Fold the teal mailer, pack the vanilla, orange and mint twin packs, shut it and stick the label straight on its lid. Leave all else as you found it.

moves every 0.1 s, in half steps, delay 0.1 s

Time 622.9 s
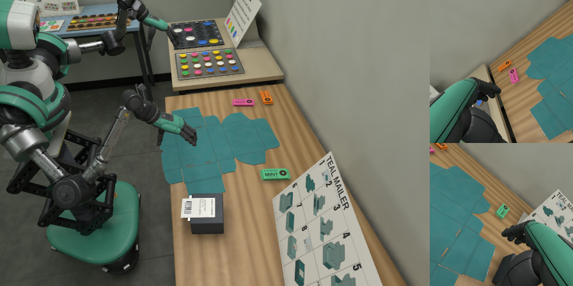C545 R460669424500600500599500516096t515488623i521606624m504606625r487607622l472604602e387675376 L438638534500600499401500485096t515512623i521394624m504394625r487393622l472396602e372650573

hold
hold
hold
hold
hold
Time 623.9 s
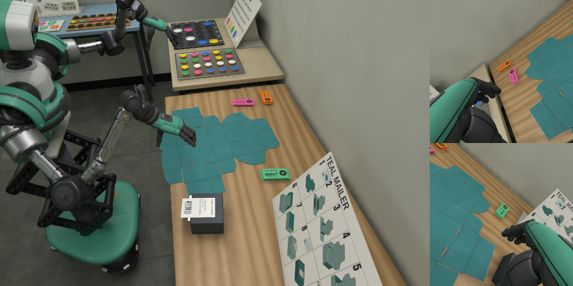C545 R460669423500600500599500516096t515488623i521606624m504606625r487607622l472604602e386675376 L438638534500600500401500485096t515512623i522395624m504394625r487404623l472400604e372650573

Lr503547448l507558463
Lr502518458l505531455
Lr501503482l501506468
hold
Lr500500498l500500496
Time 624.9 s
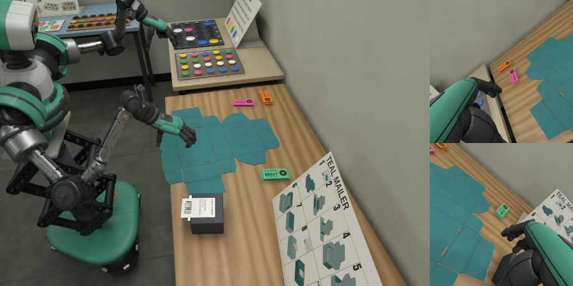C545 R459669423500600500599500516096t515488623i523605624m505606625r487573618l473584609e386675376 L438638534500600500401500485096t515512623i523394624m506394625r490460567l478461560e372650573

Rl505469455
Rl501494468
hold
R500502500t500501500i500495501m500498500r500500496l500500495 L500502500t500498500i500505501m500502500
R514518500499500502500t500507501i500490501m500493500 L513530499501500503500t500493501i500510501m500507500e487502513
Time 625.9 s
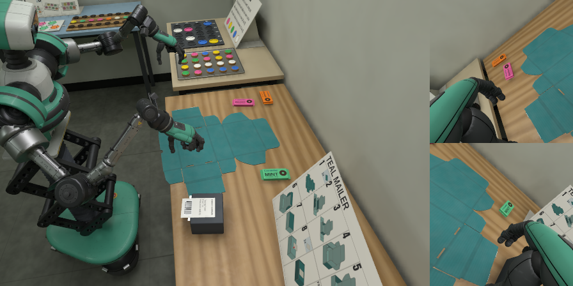C545 R468679423496600499598505518067t515506624i524586626m506589625r490540567l478539559e387676378 L445657533495600499402495483068t515495624i524414626m506411625r490460567l478461560e368652576

R545550501498498506500t500504500i500496500m500495500 L538594496498498506500t500494500i500504500m500505500
R545552501498498506500t500505500i500498500m500498500r500501499 L537596498498498506500t500493500i500503500r500500499
R545554501498498506500t499500500i500499500m500499500 L538596496498496506500t500499500m500501500
R545552501499496504500t500503500i500498500m500498500 L538596496499496504500t500497500i500502500m500502500
R545552501499496504500t500499500i500499500 L538594496499496504500t500501500i500501500
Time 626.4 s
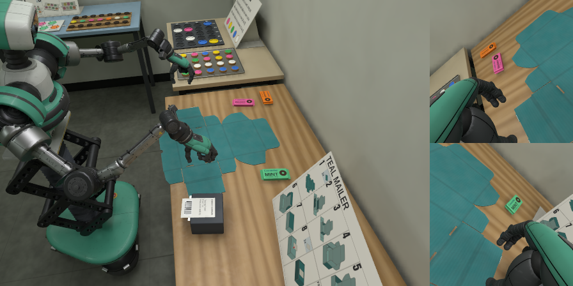C545 R480693423489599498597512520055t515513624i524583626m506583625r490541566l478539559e391676384 L455681532489599497403488480055t515488624i524418626m506417625r490460566l478461560e369660572

R545552501499498504500 L538594496501498506500
R544552502498498506500 L540594497500498507500t500501500
R544550502498498506500 L538592496498496506500
R531534501 L524564499
L510526499
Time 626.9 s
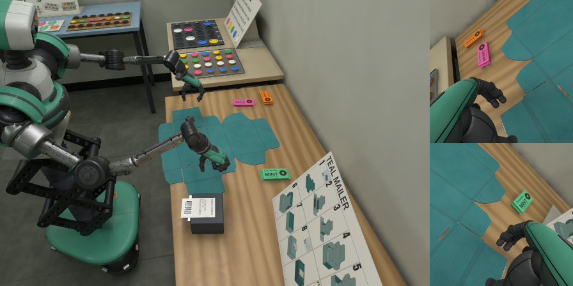C545 R491707423482598496596518522054t515512624i524582626m506582625r490541566l478539559e397673393 L465705531482598496404482478054t515488624i524419626m506419625r490460566l478461560e372667563

R500500500
L498496499
hold
hold
R502500501
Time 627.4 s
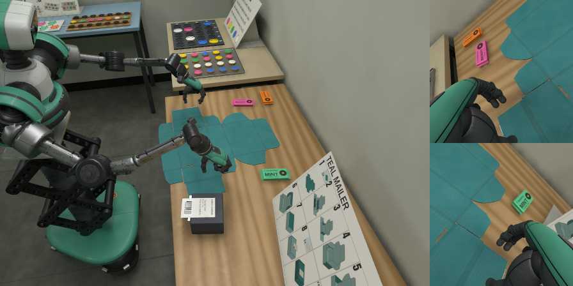C545 R491707423483598496596517522054t515512624i524582626m506582625r490541566l478539559e398672394 L466707531483599496404483477054t515488624i524419626m506419625r490460566l478461560e373668562

R502498501
L500498500
hold
hold
R509522501 L508522503
R515546503 L517544504
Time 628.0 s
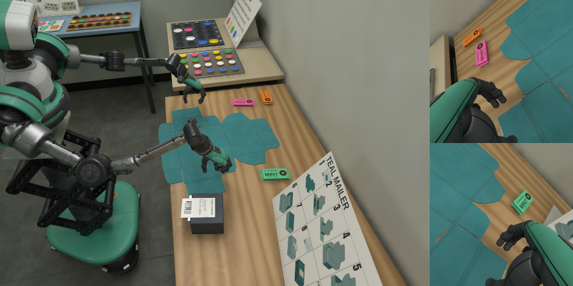C545 R492707424483599496596517522054t515512624i524582626m506582625r490541566l478539559e398672394 L466707531483599496404483477054t515488624i524419626m506419625r490460566l478461560e373668562

R519558503 L519558503
R518554505 L519554500
R511542502 L512544500
R504534501 L504532501
R501528498 L500526500
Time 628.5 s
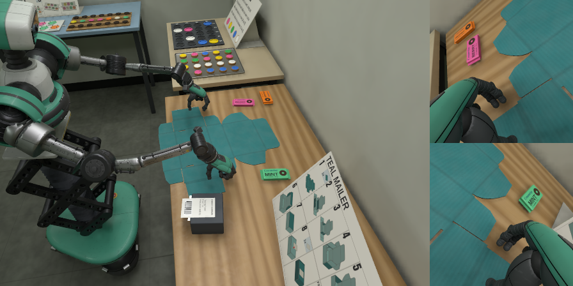C545 R496719425483598496596518522054t515512624i524582626m506582625r490541566l478539559e399672400 L470718532483598496404482477054t515488624i524419626m506419625r490460566l478461560e374671558

R500524500 L498524499
R497520501 L500518500
Ri500502500m501501500 Li500499500
Ri500503500m501502500
Lm501499500
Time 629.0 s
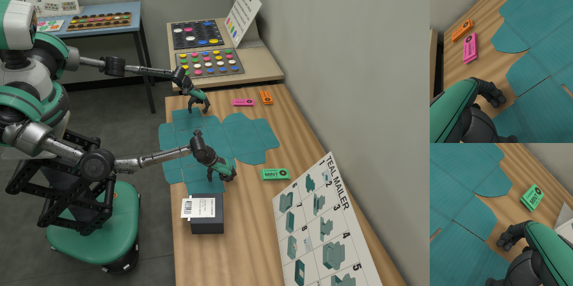C545 R496722424485599497596515522053t515512624i523580625m506581625r490541566l478539559e399673400 L470723532485599496404484477054t515488624i524419625m506419625r490460566l478461560e374672557

R494516498i501504501 L497510501
R488512497m500503501 L491506499i500498500
R479506496i501504501 L482504498i500498500
R471504500 L478504500501502503500
R465504503 L475502505
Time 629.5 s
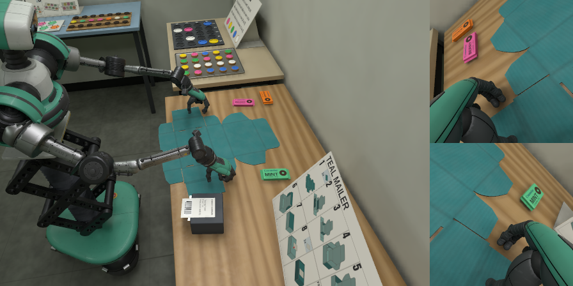C545 R495722424485599497596515522057t515512624i524585625m507583625r490541566l478539559e398675398 L469723531485599496404484477056t515488624i524416625m507418625r490460566l478461560e373673558

R461504508499502504500i500497500m500499500 L473502511499504504500i500502500
R459504511499504504500i500496500m500498500 L473502516i500503501
R459504516498504503500i500496500 L474502519501504503500m499501500
R457502515498504503500i500496500 L474502519
R457502515 L474504519501504503500i500503500
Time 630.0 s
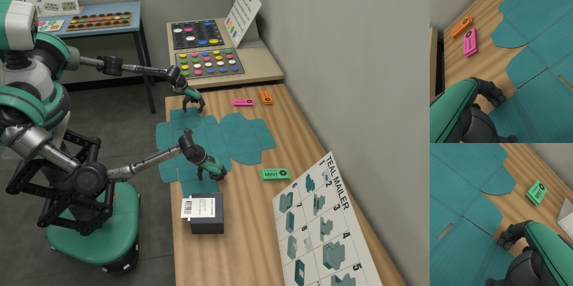C545 R487722426484599497597516520056t515512624i524584626m506583626r490541566l478539559e392681393 L463722534484599496404484480056t515488624i524417626m507418625r490460566l478461560e368674563

R459502516501504503500 L474504519501504503500
R460502514501504503500 L474504519501504503500
R460502514501504503500 L472502520501504503500i499502499
R460502514 L474502519499504502500
R459502516499504502500 L474502519499504502500
